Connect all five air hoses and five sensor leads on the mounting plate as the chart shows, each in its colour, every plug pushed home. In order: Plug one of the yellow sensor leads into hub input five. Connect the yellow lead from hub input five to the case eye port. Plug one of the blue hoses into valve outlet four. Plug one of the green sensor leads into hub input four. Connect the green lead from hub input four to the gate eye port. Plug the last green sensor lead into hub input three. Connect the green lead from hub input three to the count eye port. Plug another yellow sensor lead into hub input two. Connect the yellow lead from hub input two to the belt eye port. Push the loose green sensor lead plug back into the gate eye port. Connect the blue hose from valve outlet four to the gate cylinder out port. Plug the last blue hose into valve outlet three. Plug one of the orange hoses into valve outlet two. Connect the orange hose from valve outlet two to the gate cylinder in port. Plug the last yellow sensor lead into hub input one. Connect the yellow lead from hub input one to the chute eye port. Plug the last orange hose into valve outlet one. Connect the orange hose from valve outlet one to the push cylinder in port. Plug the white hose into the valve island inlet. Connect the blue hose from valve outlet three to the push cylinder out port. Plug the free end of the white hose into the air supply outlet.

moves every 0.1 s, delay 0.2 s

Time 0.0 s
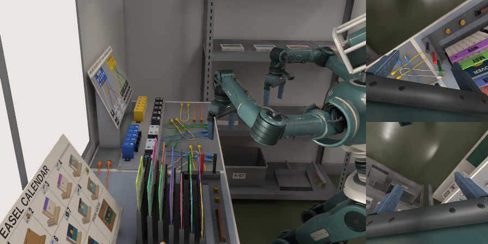C524 R609650643500600500431500428110e673604681 L541649557499600500431499428110e567610487

hold
R500497500 L500497500
R500490500e500491500 L500490500e500491500
R500482500e500482500 L500482500e500482500
R500477500e500477500 L500477500e500477500
R500477500e500478500 L500476500e500478500
R500479500e500479500 L500478500e500479500
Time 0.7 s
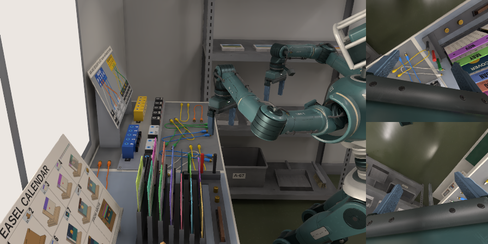C524 R609644643500600500431500428110e673600681 L541643557499600500431500428110e567606488

R500485500e500482501 L500486500e500482499
L500494500
hold
hold
hold
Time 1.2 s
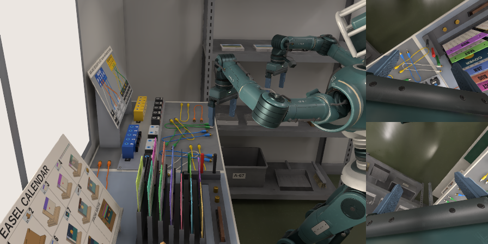C524 R610637643500600500431500428110e673590681 L541635557499600500431499428110e567597487

hold
R500499500500500500460 L507496503500500500460
R500499500500500500460 L515491507500500500460
R501499500500500500460 L526484511500500500460
R501499500500500500460 L536480515500500500460
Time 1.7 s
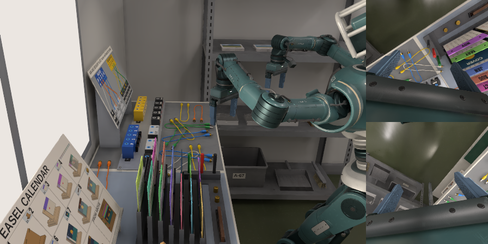C524 R609636643500600500431500428105e673591681 L544634558499600500431500428102e567597488

R500500500500500500460 L544482520500500500460
R500500500500500500460 L548488522500500500460
R500500500500500500460 L547497521500500500461
R500500500500500500468 L544504519
L533506514
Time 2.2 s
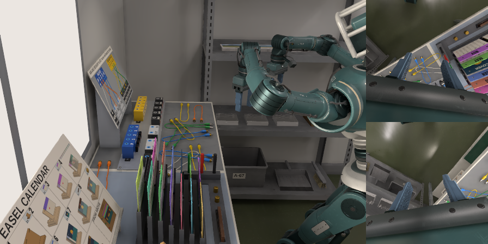C524 R610636643500600500431500428060e673590681 L565626568498600500431499428057e566589492

L522505510
L511503505
hold
hold
hold
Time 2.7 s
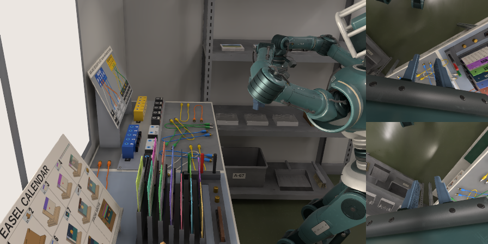C524 R610636643500600500431500428032e673590681 L579629573499600500431499428031e565582499

B502499503
B508498511
B517496522
B526493534
B534491544
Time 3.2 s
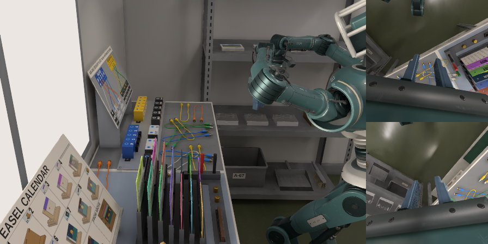C524 R607636643500600500432500426032e671590682 L577629573499600500433499426031e565582499

B540490554
B546490562
L499500500 B552489569
B555488573
B557487576
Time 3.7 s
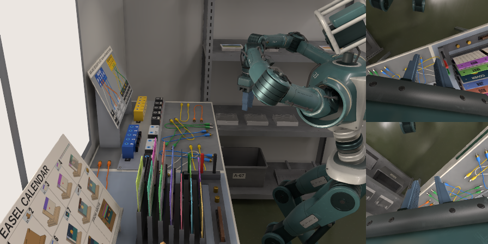C524 R580636646500600500448500415032e639590695 L565629571499600500448499414031e568582496

B558487577
B558488576
B557488575
B553488570
B547489563
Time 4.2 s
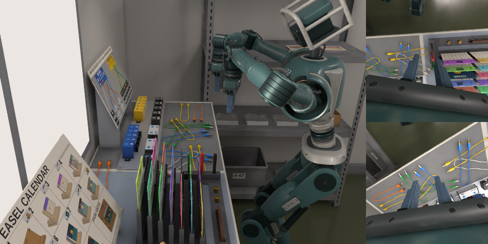C524 R541636640500600500475500403032e584590704 L548629564499600500475499403031e572582492

B541491556
B535492547
B528493537
B519495526
B510497515
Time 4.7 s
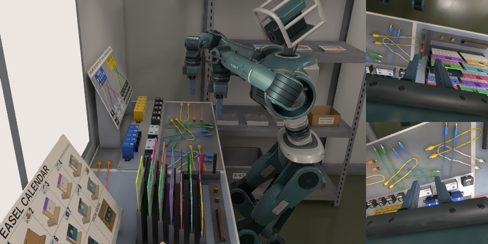C524 R514636627500600500496500400032e539590699 L537629555499600499496499400031e576582490

hold
hold
hold
hold
hold
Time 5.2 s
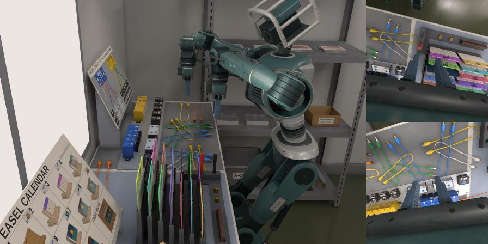C524 R510636625500600500500500400032e529590697 L536629553499600499500499400031e577582490

R500500502502505500500
R500502508504510500500
R500506523506514500500
R499510539507517501500
R498512551507518501500
R498514558506517502500
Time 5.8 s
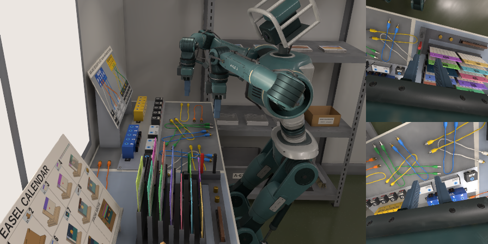C524 R510637630500600506487506401032e530590698 L535629553499600499500499400031e577582490

R499515560506515502500e522506541
R499515560506514501500e524506538
R499515559506513501500e526508537
R499515559506512502500e527510534
R499516559506512503500e528510531
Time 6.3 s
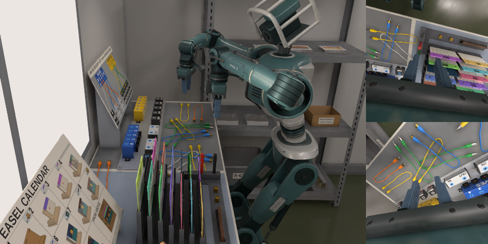C524 R509645660501599517458515411032e540593719 L536629553499600499500499400031e577582490

R499517558505513503500
R498518558505513503500
R499519558506513503500
R499519557506512503500
R499519558506512504500
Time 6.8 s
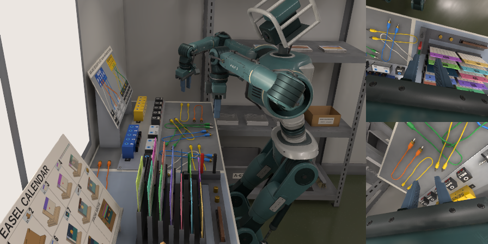C524 R508654692501597525437520425032e556600735 L535629553499600499500499400031e577582490

R499521558506513504500
R499521557506513504500
R499522557506512504500e520505509
R499522556506512505500
R499522556507514506500
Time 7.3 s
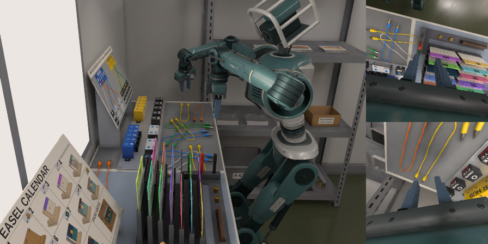C524 R507665723502594535420522445032e569606744 L535629553499600499500499400031e577582490

R499523555508516507500
R499523551509518509500
R499522545510520512500
R499519529511522514500
R499516512511522514500
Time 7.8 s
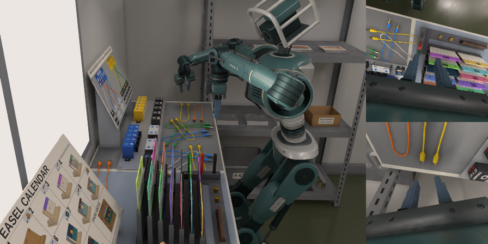C524 R507678753503589546405518473032e575610746 L535629553499600499500499400031e577582490

R498515502508515510500
R499515500504507505500
R500509500
R499503500
R499500499
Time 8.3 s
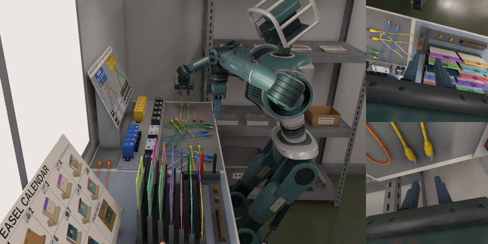C524 R507687761503581558400501505032e572613745 L535629553499600499500499400031e577582490

R499500499500500500500
hold
R500500499500500500497
R499501497500499500500
R496503495
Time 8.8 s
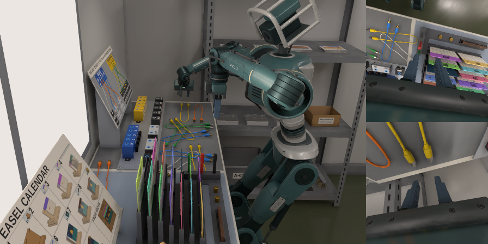C524 R506688761503581559400500505032e572613745 L535629553499600499500499400031e577582490

R493505490500498500500
R492508487500498500500
R491512486500497500500
R493516489500497500500
R496518493
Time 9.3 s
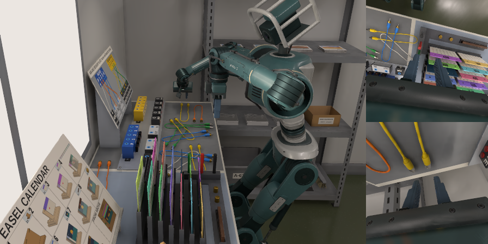C524 R504690757502581559400500502029e569614744 L535629553499600499500499400031e577582490

R499518498e493503496
R499514500e495501497
R500510500
R500505500500499500500
hold
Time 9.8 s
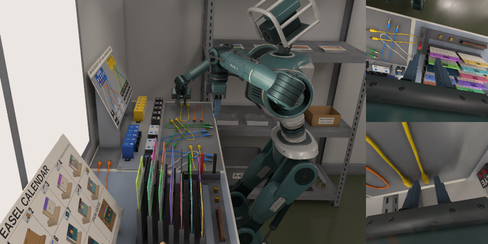C524 R502699754500581559400500500029e564616741 L535629553499600499500499400031e577582490

hold
R500500500500500500477
hold
hold
R501500500
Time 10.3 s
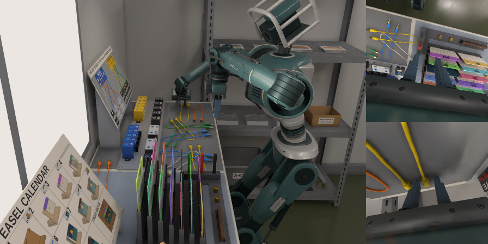C524 R502700754500581559400500499028e563617741 L535629553499600499500499400031e577582490

hold
hold
hold
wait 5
R501490500
R500481500500501502500
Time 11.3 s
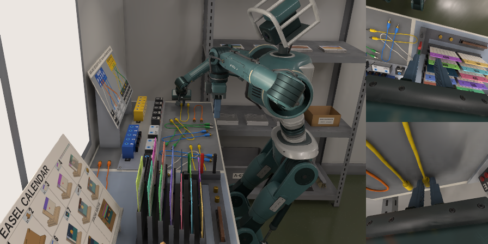C524 R502700754500581559400500499013e564617741 L535629553499600499500499400031e577582490

R498475499499505509500
R495473499497509516500
R488474498495514523500
R479477496493516527500
R472477495491517528500
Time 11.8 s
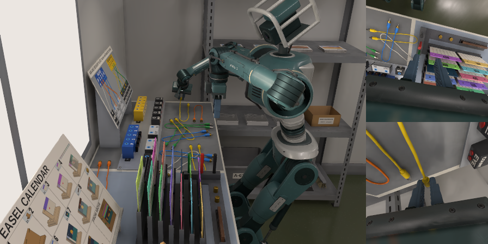C524 R501689754491582556402483509013e570614744 L535629553499600499500499400031e577582490

R468475493489517528500
R467475493488517527500
R465476492486517526500
R465479492484516526500
R465481492483516525500
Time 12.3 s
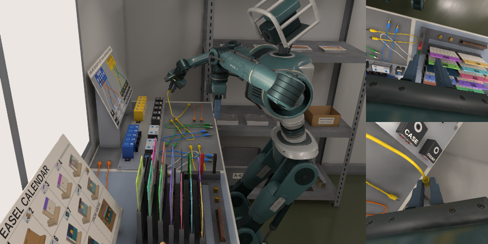C524 R484676750466582547430445546013e573612746 L536629553499600499500499400031e577582490

R464483492482516524500e491499497
R464485491481515524500e491499496
R466487492479515523500e493500497
R468491492477515522500
R470495493475514521500
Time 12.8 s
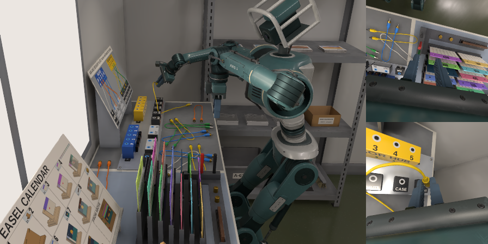C524 R465666745442575533476446581013e569612744 L535629553499600499500499400031e577582490

R475502494475513520500
R481511496473512520500
R484519498474511518500
R482520501484507511500
R479517502
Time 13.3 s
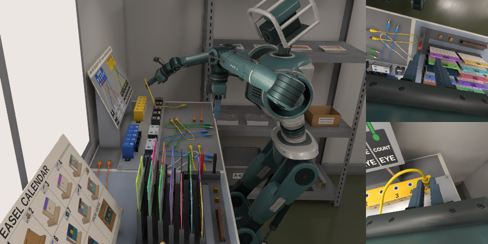C524 R451667742423562516513490599013e566616742 L535629553499600499500499400031e577582490

R481510503499500500500
R487505503
R494501502
R498500500
hold
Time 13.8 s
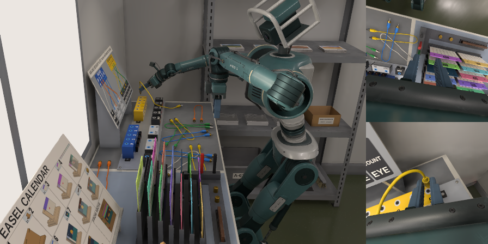C524 R442673743420559513517500599014e559621738 L535629553499600499500499400031e577582490

hold
hold
hold
hold
hold
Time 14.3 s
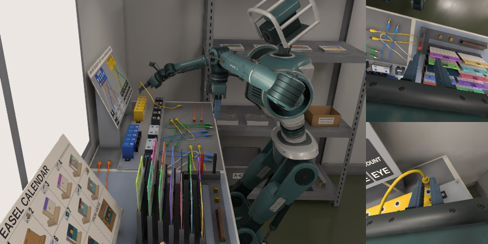C524 R442673743420559514517500599014e558621737 L535629553499600499500499400031e577582490

hold
hold
hold
hold
hold
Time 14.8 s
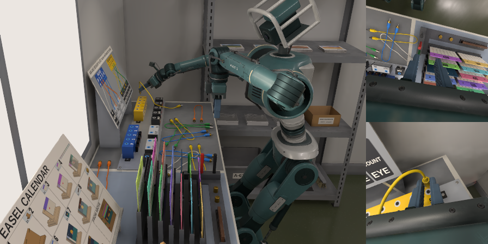C524 R442673743420559514517500599014e558621737 L535629553499600499500499400031e577582490

hold
R500501500
R501503499
R501505497
R500505497500500499500
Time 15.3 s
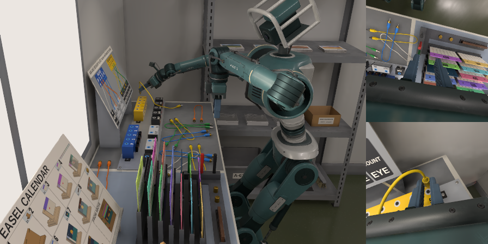C524 R442673743420559514517500599014e558621737 L535629553499600499500499400031e577582490

R500504497
R500504498
R500505498
R500505499
R500505499
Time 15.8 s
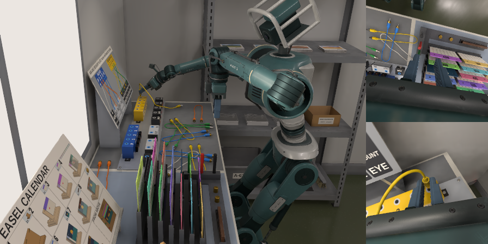C524 R442676742421559514517500599014e558622737 L535629553499600499500499400031e577582490

R500505500
R500505500
R501505500
R501508500500500499500
R500510500
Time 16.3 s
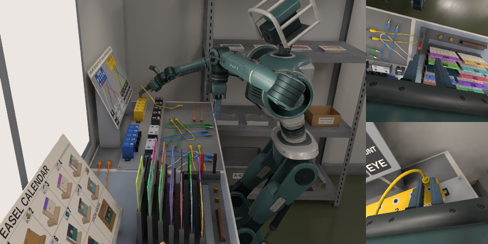C524 R442678741420559513517500599013e557623737 L536629553499600499500499400031e577582490

R501512500
R501514500
R501516500
R501519500
R501521500
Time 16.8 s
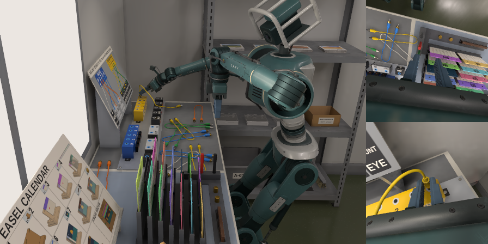C524 R442678741419557514517500599013e558624737 L536629553499600499500499400031e577582490

R502523500
R502525500
R503527500
R503529500
R504530500
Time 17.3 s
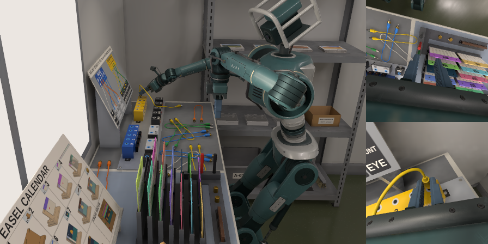C524 R442678741418555513517501599014e558625736 L536629553499600500500500400031e577582490

hold
R498504501500500499500
R497503502
hold
hold
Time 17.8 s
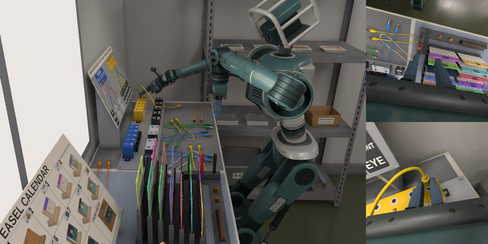C524 R442679742417555513516501599014e558626737 L536629553499600499500499400031e577583490

R500503500
hold
hold
R500504500
R500505500
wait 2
R500505501
hold
R501506500
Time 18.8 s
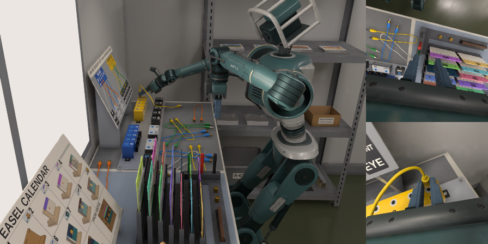C524 R441679742418555513516501599014e558626736 L536629553499600499500499400031e577582490

hold
R501505499
R500505499
hold
R499506499
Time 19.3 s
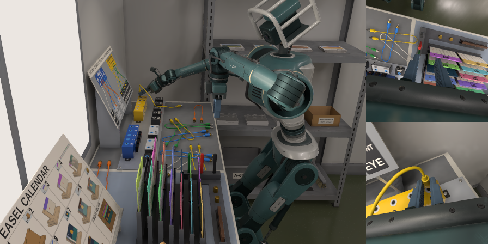C524 R441679742417555514517500599014e558626736 L536629553499600499500499400031e577582490

hold
R498506499
R498506500
R498505501
hold
R499505501
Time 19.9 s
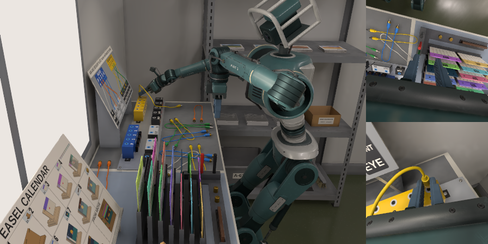C524 R441679742418555514517500599014e557626736 L536629553499600499500499400031e577582490

R500505502
R501505502
R502505502
R503505502
R504505502
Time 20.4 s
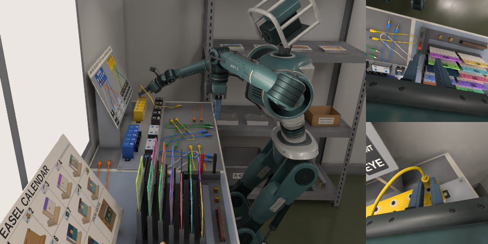C524 R441679742417555513516501599014e558626736 L536629553499600499500499400031e577582490

R504506502
R505506501
R504506500
R503506499
R502506498
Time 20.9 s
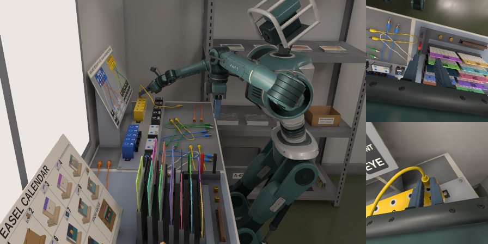C524 R442679742417554513516501599014e558626737 L536629553499600499500499400031e577582490

R502506497
R501506496
R500506496
R499506495
R498506495
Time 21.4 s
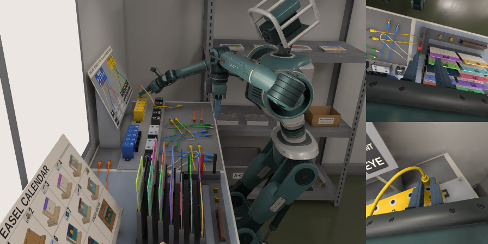C524 R442679742417554514517500599014e559626737 L536629553499600499500499400031e577582490

R497506494
R496506495 L499501500
R496506497
R497506499
R497506501
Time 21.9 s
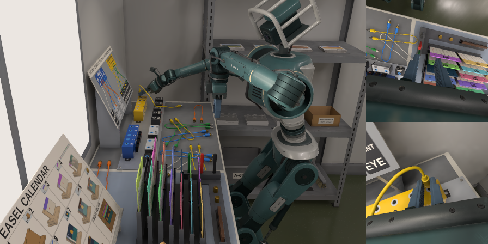C524 R441679741418555514517500599014e557626736 L536629553499600499500499400031e577582490

R498505502
R499505503
R500505505
R501505506
R502505506
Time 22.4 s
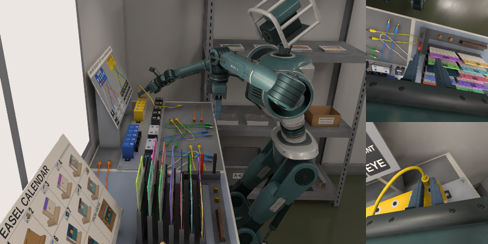C524 R440679741418555513516501599014e557626736 L536629553499600499500499400031e577583490

R503505506
R504506505
R504506505
R505506504
R505506503
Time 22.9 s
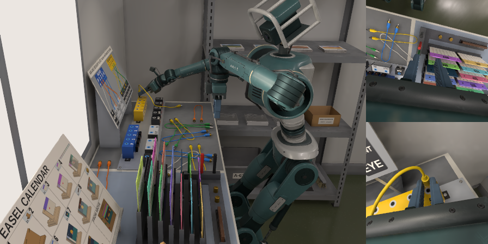C524 R441679742417555513516501599014e557626736 L536629553499600499500499400031e577583490

R505506502
R505506501
R505506500
R504506499
R503506498
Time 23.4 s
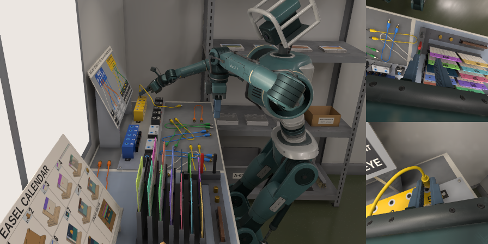C524 R442679743417554513516501599014e559626737 L536629553499600499500499400031e577583490

R502506496
R502506495
R502506495
R501506494
R500507494
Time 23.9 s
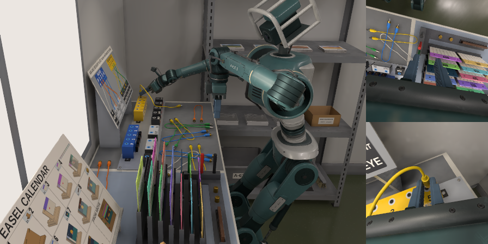C524 R442679743417554514517500599014e559626737 L536629553499600499500499400031e577583490

R499506493
R498506493
R497506493
R499504496
R500504497499500500500
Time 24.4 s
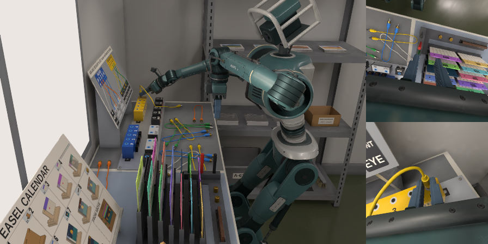C524 R442680741418555514517500599014e559627737 L536629553499600499500499400031e577583490

R500504498
R500504498499501499500
R500505498499501499500
R501505498
R501506499500500500500
